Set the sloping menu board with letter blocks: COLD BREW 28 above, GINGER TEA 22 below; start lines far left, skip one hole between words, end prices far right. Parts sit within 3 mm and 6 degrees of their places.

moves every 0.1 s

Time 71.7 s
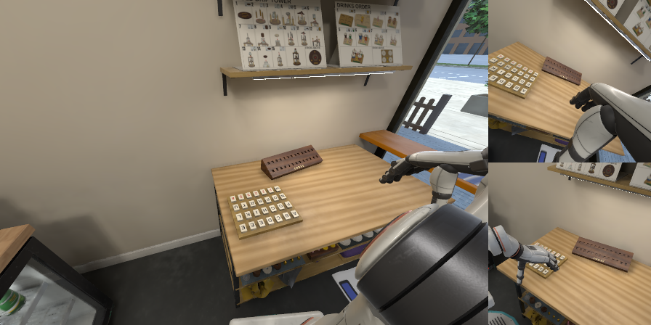C534 R622592341500600500492500600136t521485675i530648677m506649678r482650673l460647646e538535262

hold
Ri499500500m500498500
Ri497500500m500473498r500485502l500497502
Ri494500500m501437479r501441491l502469509
Ri493500499m502424446r502417458l509424494
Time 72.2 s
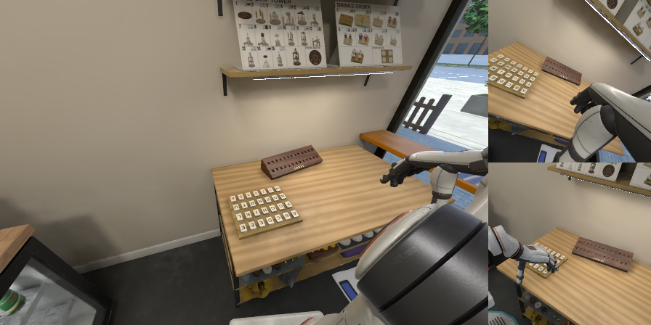C534 R622592341500600500492500600125t521485675i526648677m506614673r482624674l461637651e538535262

Rm503447440r503432425l510415454
Rm502480459r502471436l506449436
Rm501496485r501495468l501487453
Rm500499491r501500493l500502483
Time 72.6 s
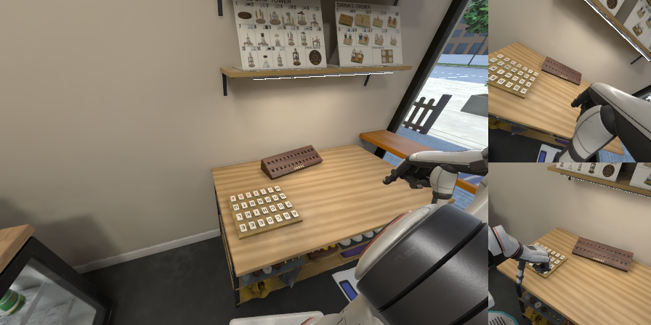C534 R622592341500600500492500600097t521484675i522643678m509562612r485557596l469554593e538535262

Rr501500498l501500495
Rr500501498l501500497 B500496503
Rl501500497 B499486509
R501500500 B499472518
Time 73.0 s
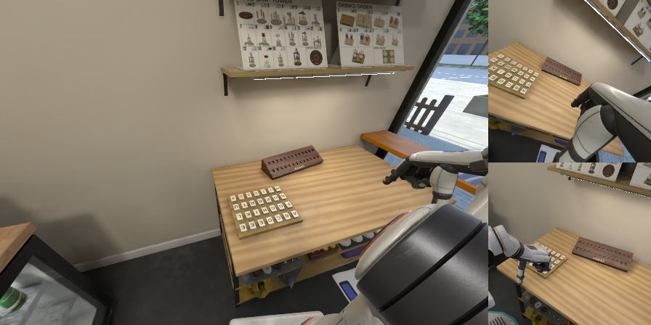C534 R623591341500600500492500600097t521484675i522643678m509561606r486557594l470554587e539535262

Rl500501498 B499458526
B499449532
B498443537
B498441539
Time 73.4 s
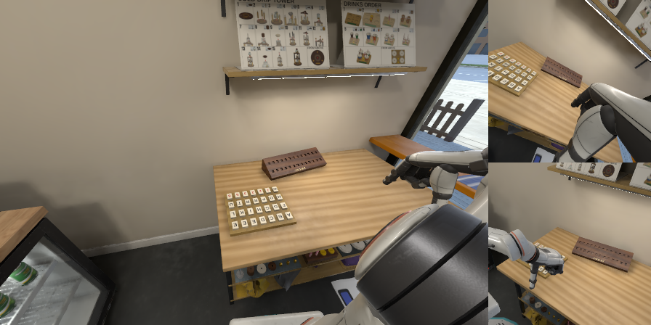C534 R622592341500600500492500600097t521484675i522643678m509561606r486557594l469555585e541535262

B499441538
B499446534
B499455530
B499465523
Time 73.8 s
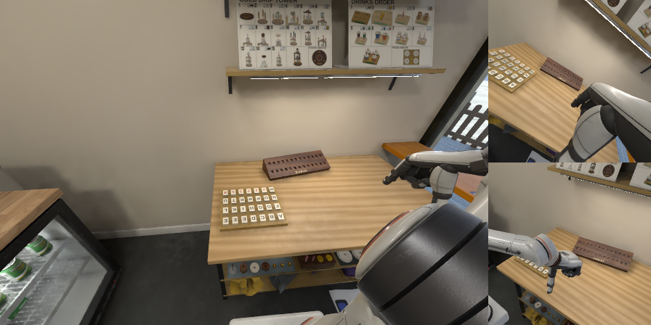C534 R622592341499600499492501600097t521484675i522643678m509561606r486557594l469555585e537535262

B499478514
hold
hold
hold
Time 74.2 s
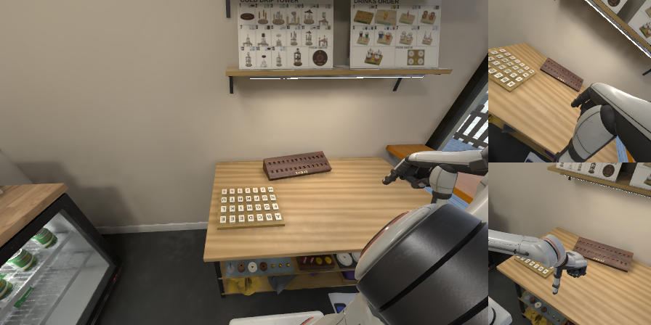C534 R622592341499600499492501600097t521484675i522643678m509561606r486557594l469555585e537535262

hold
hold
hold
hold
hold
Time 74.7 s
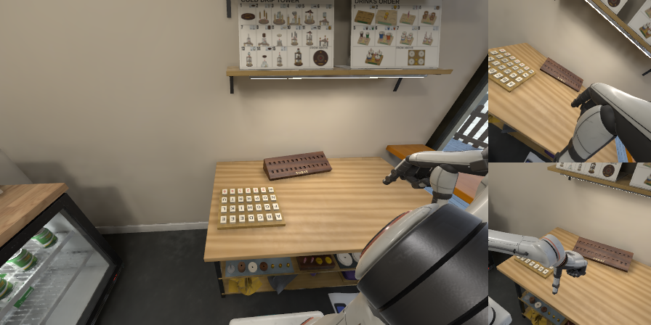C534 R622592341500600500492500600097t521484675i522643678m509561606r486557594l469555585e538535262

R499495500e500495500
R499488500e500488500
R500480500e500482500
R500475500e501480500
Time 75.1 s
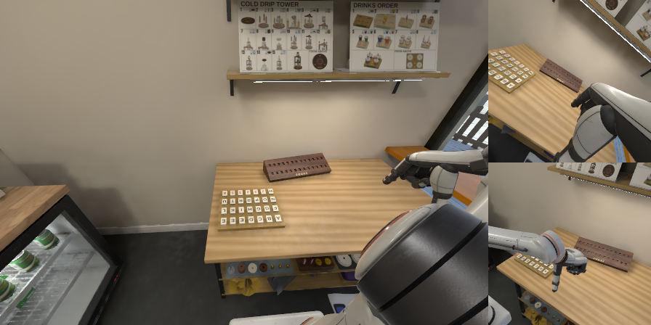C534 R622591341500600500492500600097t521484675i522643678m509561606r486557594l469555585e538535262

R500474500e501479500
R499478500e500480500
R499479500e500480500
R499481500e500480500
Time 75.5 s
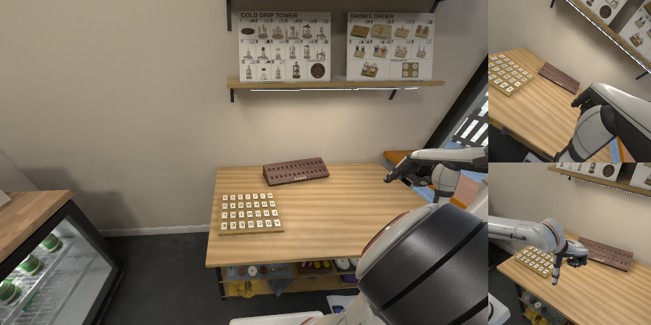C534 R622590341500600500492500600097t521484675i522643678m509561606r486557594l469555585e538535262

R500480500e500480500
R500479500e500480500
R499480499e500480500
R499485499e499480500
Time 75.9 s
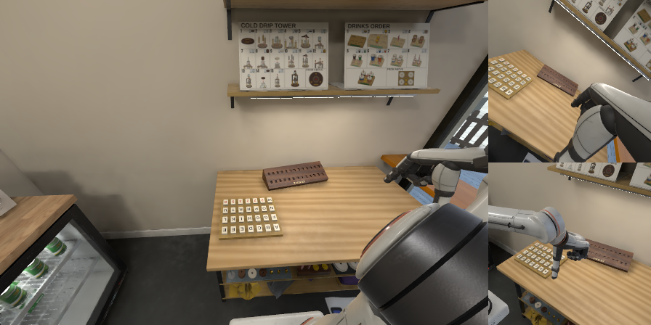C534 R623590341500600500492500600097t521484675i522643678m509561606r486557594l469555585e538534262

R499492500e499485500
hold
hold
hold
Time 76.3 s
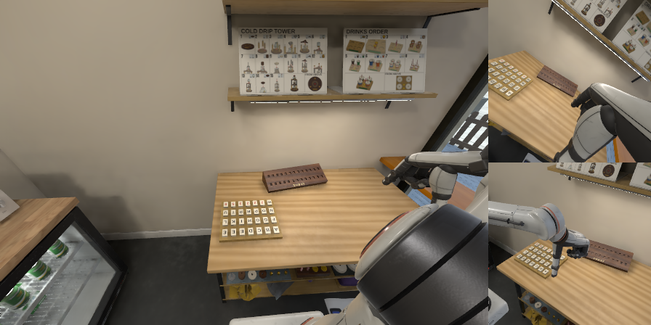C534 R622592341499600499492500600097t521484675i522643678m509561606r486557594l469555585e538535262

hold
Ri500501500
R497501502499501502500t500506501i500496500
R494503506498503505500t500511501i500490500
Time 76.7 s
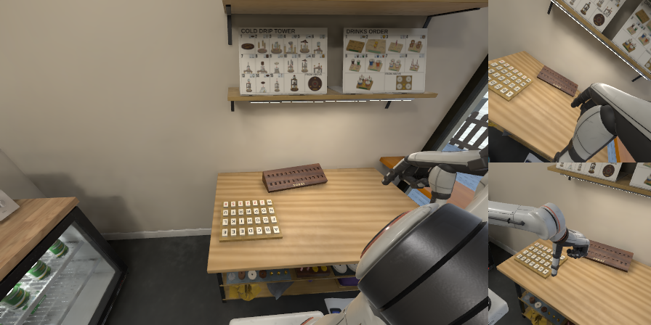C534 R621592342497600498493501600091t522488676i522640678m509561606r486557594l469555585e538535262

R488506511496507509500t500514501i500488500
R481509516494510514500t500513500i500489500
R474512522492514518500t500513500i500488500
R469515527489517521500t500512500i500489500
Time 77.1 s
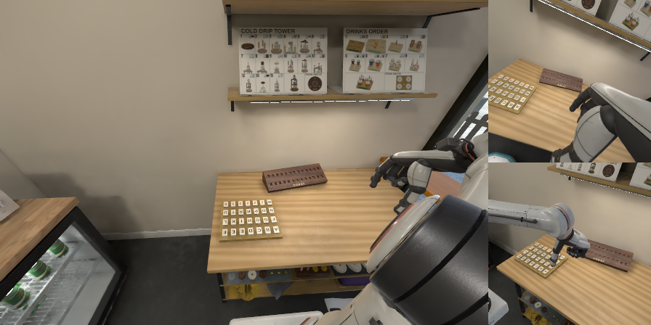C534 R611597349473596490510513599065t522506677i522623678m509561606r486557594l469555585e542535265

R465516530486519522500t500513500i500489500
R463517531484521521500t500511500i500489500
R463517530483522519500t500510500i500488500
R462518530481523518500t500510500i500488500
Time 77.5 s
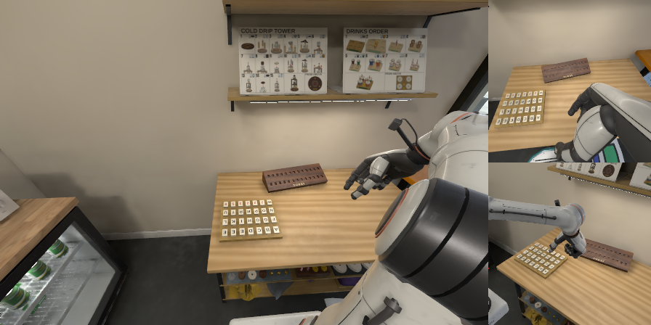C534 R593604362441578480531545584043t522520677i522608678m509561606r486557594l469555585e548536272

R463519529480524516500t500510500i500488500
R463520528479524513500t500510500i500495500
R463521527478524510500t500510500i500495500
R462523526477524508500t500501500i500495499m500501499l501500499
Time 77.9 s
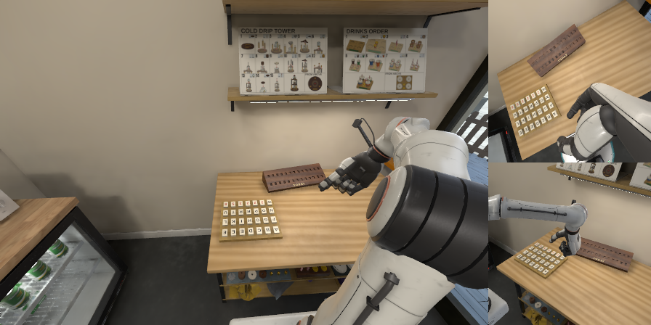C534 R575612374421559483545575548027t522533677i522600678m509561606r486557594l469555585e552538280

R463525524477524506500t499500500i499497500m500501500
R464527522477525504500t499500500i499499500
R464529520476525501500t500506499i500496499m500500499r500500499l500500499
R464530517476524498500t501502500i499500500m500500501r500500501l500500501
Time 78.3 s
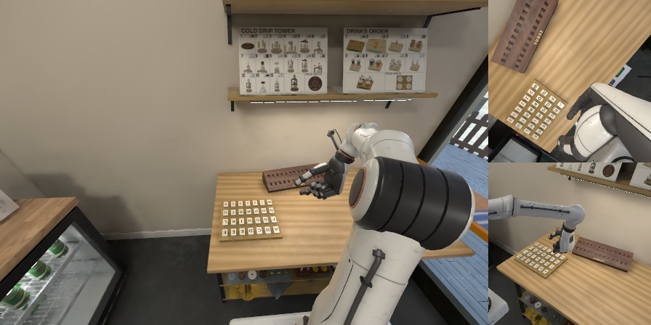C534 R559625384414551494551586499023t521534676i522596678m509562605r486557593l470555584e552541290

R465531514476524496500t501502500i500498500m500499500r500500501l501500500
R465534511476525494500i500502500m500500501
R466535508477524491500t500501500
R466535504477524489500
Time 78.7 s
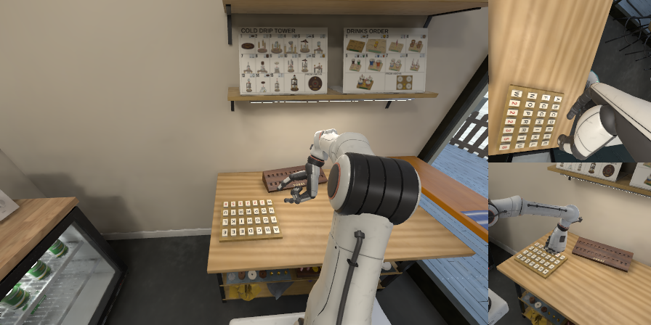C534 R544640389421561505551570451024t522535676i522598678m509562606r486557594l470555585e549545301

R468534501479524486500i499500500
R469534498480523484500
R469534494481523482500
R472532491482522480500
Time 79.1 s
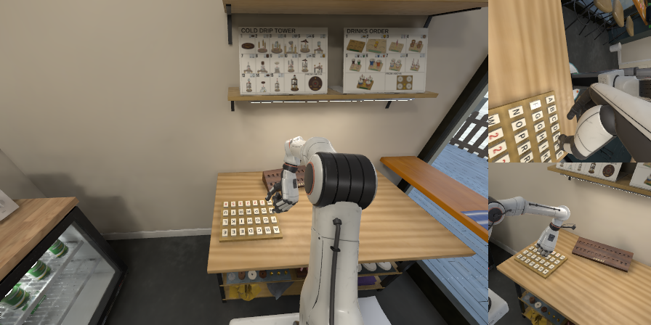C534 R533655389439579509543542420024t522535676i521598678m509562606r486557594l470555585e543550310

R473531488483522478500
R474529486486521476500
R476526484488520475500
R479523483490519476500
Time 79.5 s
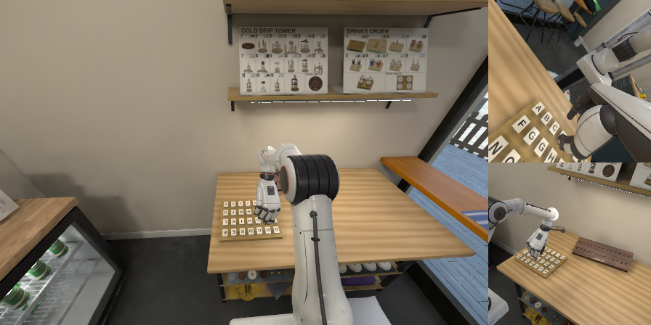C534 R523670382480598502520506402024t522535676i521598678m509562606r486557594l470555585e533556319

R484517485493515480500
R488513488496511484500
R493511492498506491500
R498510496
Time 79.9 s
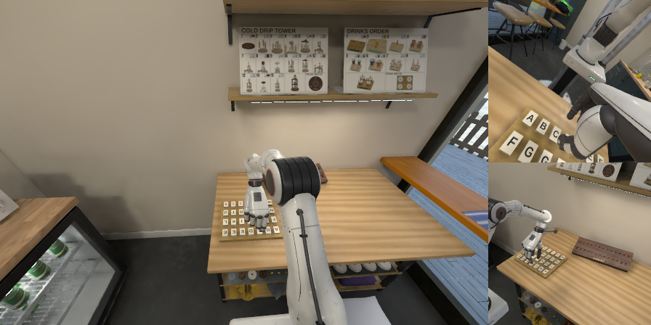C534 R519676377501600498507498400024t522535676i521598678m509562606r486557594l470555585e527560323

R501506499
R501502500500500501500
R501500499
hold
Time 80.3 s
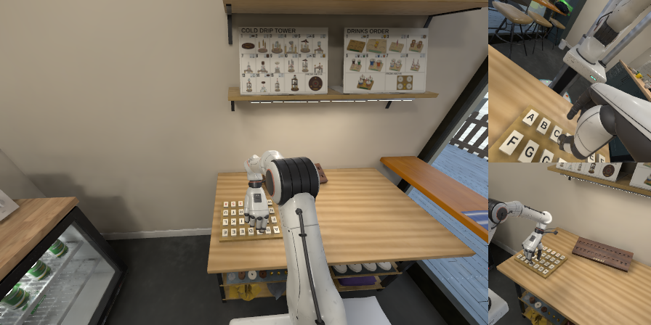C534 R519678377500600498507498400024t522535676i521598678m509562606r486557594l470555585e527561323

hold
hold
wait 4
R501503500
R502508502
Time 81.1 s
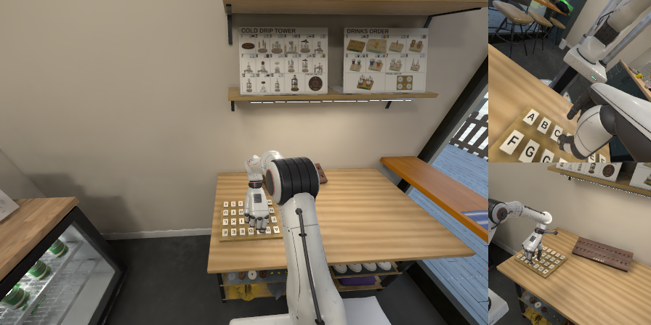C534 R519679378500600498507498400024t522535676i521598678m509562606r486557594l470555585e527561324

R502513503501500499500
R502515503501499499500
R501514501
R501512500
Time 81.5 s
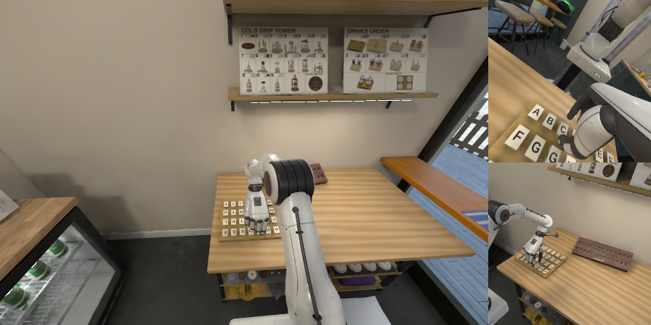C534 R520685379501600498508498400024t522535676i521598678m509562606r486557594l470555585e526565327

R501512499
R501512499
R501509499
R501506499
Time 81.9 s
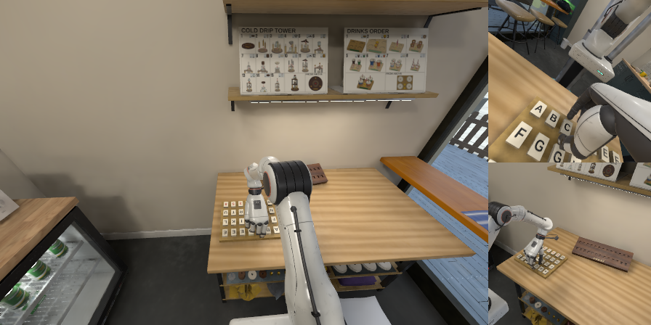C534 R520690379501600498508498400023t522536676i521598678m509562606r486557594l470555585e526567329

R501504499
hold
Rt499498500
hold
Rt499497501
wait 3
Rt500501500i500498500
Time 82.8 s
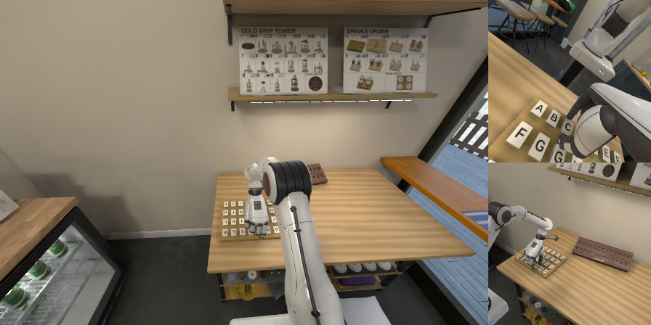C534 R520691379501600499508499400022t521537677i521598678m509562606r486557594l470555585e526567329

Rt500507500i500493500
Rt500504500i501489500
Rt500505500i500495500
R500501499t500503499i500497499m500500499r500500499
Rt501509498i501493498m500500496r500500496l500501497
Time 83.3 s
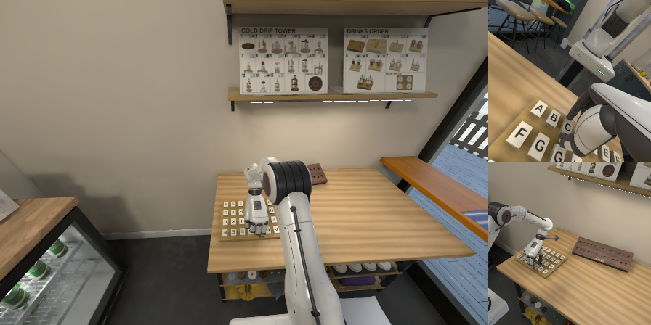C534 R520691379501600499508499400018t522539677i521595679m509562605r486557594l470555585e526567329

Rt501513497i502488497m500499495l501500496
Rm500500495r500500496l501500496
Rt500513497i501487497m500500495r500500496l501501496
R501499499m500500496r500500496l501501496
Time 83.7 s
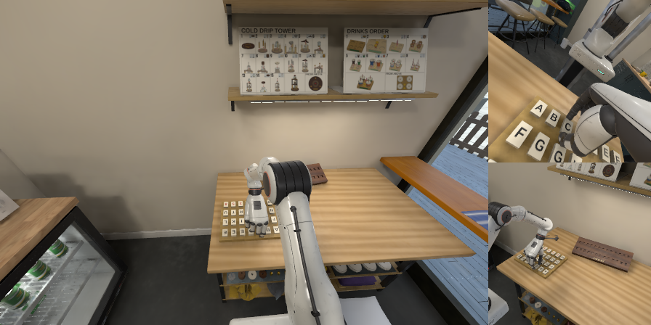C534 R520691379501600499508499400016t522540677i522594678m509562599r486557588l470556579e526567329

R501496499m500500496r500501496l500501497
R500492499t501513497m500500496r500501496l500501497
R500487499500500501500m500500496r500501496l500501497
R501479500500499502500m500500496r500501496l500501497
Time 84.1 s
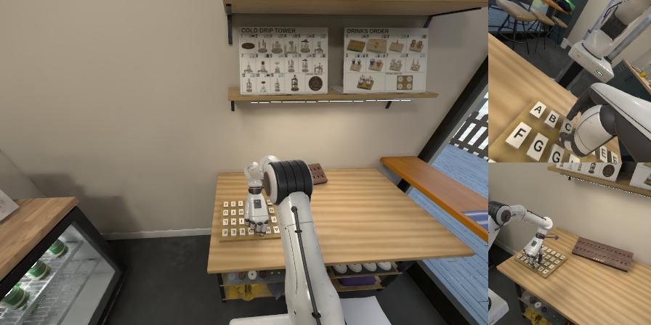C534 R520688379500600499508499400016t521540677i521594678m509562594r486558583l470558575e526566328

R503473503501497505500
R507477508502491514500m500501497r499502498l500501498
R511485513504485522500
R512490517507482526500m500502498r499502499l500501499
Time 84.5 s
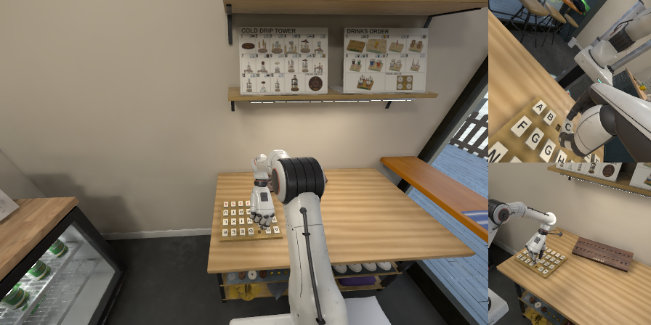C534 R521679382485599500518503402017t521540677i521594678m509562590r486559580l469559573e531561324

R512492519509481527500
R512493520511480527500
R511494520513480527500
R511495520516480526500
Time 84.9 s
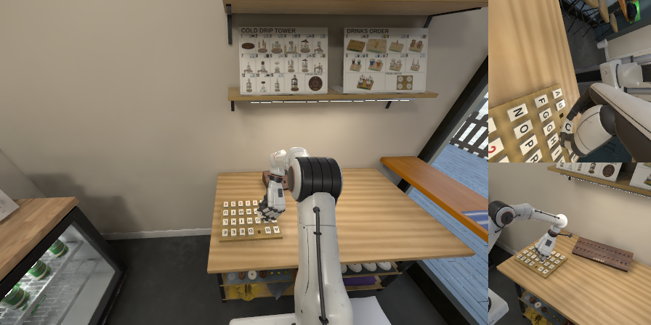C534 R524675392441580502541533415018t521540677i521594678m509564589r486560580l469560572e540561324

R511496521518480524500
R510496522520480523500
R509497522522481522500
R509497523524481521500
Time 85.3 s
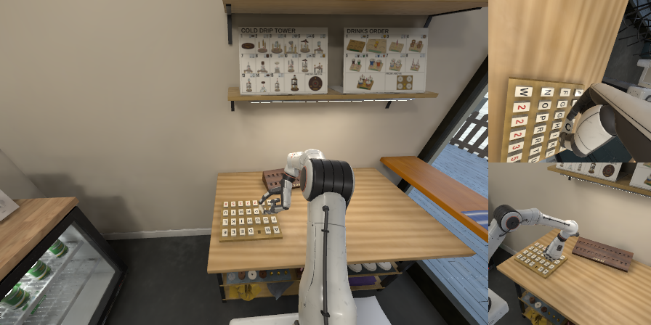C534 R526672402415553499544570443017t521540677i521594678m509564589r486560580l469560572e549564326

R509497524526481520500
R508496525529482518500
R507495525531483515500
R507495526533484513500
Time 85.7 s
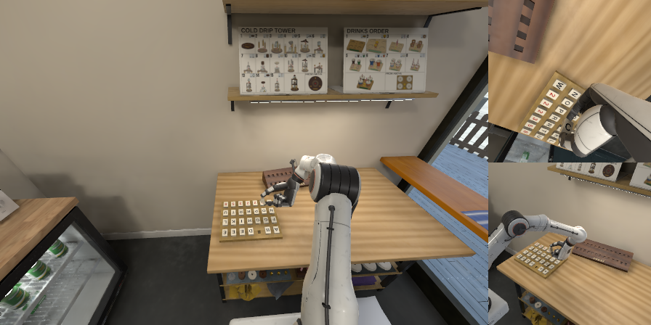C534 R529670412405529488531595490017t521540677i521594678m509564589r486560580l469560572e556570329

R507495526533485510500
R507494526534486508500
R506492526536487506500
R506492526537489502500
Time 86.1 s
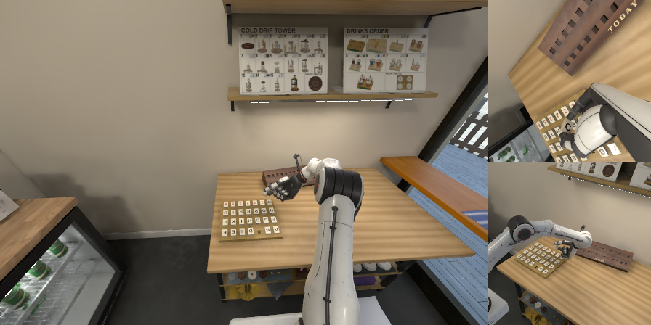C534 R532667423406525477512589545017t521540677i521594678m509564589r486560580l469560572e561575331

R506491526537490499500
R505490526537491496500
R504491526537493493500
R504490525536494489500
